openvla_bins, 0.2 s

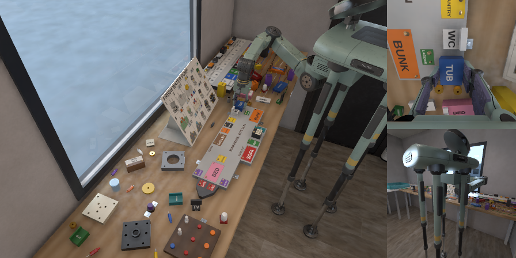R 263 -142 1559, 1 73 69, -89 -30 33, 47. Base. Camera 1814, 0 -73 -69

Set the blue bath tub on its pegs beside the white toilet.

128 128 128 128 128 128 79 128 128 128
